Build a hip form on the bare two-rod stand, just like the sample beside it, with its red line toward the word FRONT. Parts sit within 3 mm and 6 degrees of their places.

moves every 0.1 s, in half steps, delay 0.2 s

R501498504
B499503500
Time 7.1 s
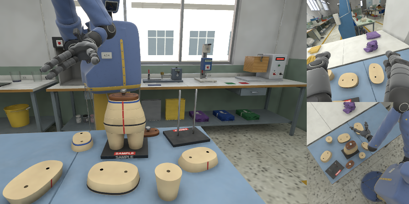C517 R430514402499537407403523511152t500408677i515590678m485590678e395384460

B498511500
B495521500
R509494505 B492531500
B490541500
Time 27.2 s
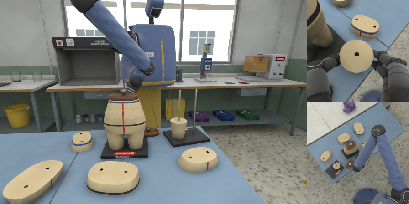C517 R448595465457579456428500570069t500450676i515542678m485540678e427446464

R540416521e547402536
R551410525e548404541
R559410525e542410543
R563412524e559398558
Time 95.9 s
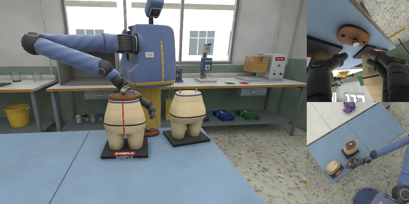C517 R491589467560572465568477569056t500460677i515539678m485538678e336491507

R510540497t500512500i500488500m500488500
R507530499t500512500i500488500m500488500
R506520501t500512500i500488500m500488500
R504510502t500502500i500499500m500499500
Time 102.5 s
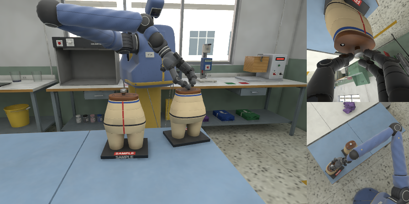C517 R543539454561574472565474572024t500475677i515528678m485515675e384459473

R501492504t500496500i500501500m500508502
R493474508t500489500i500509500m500514501e488488510
R486452511t500481500i500518500m500520500e475480517
R480436514t500476500i500524500m500525500e469476522
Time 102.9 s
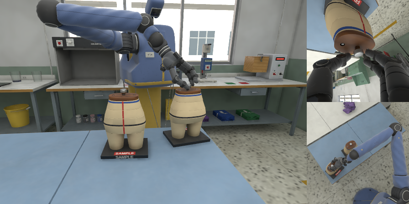C517 R543538454561574472565474572037t500469677i515530678m485528678e384459473

R477428513t500474500i500526500m500527500e469472525
R476424514501500502500t500477500i500524500m500524500e469466528
R474420516t500485499
R476424514
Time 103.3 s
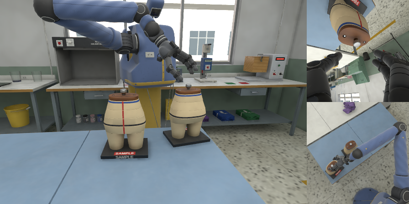C517 R538524456561574472564474572098t500439677i515559679m485559679e379452478

R482434512
R485450510t500499500
R491462508
R495478504
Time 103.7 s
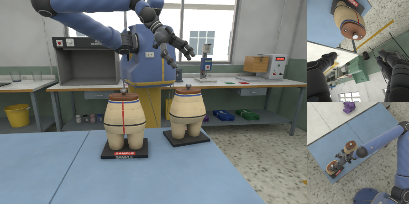C517 R534511459561574472564473572119t500428676i515570678m485570679e374446483

R501490504
hold
hold
hold
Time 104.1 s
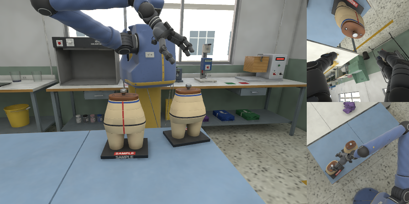C517 R532506459561574473565473572120t500428676i515570678m485570679e372444485

hold
R501496504
hold
hold
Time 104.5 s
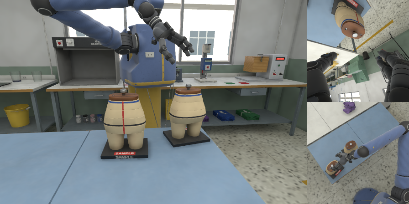C517 R532506459561574473565473572120t500428677i515570678m485570679e372444485

hold
hold
hold
hold
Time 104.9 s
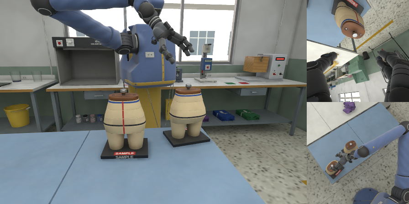C517 R532506460561574473565473572120t500428676i515570678m485570679e372444485

done
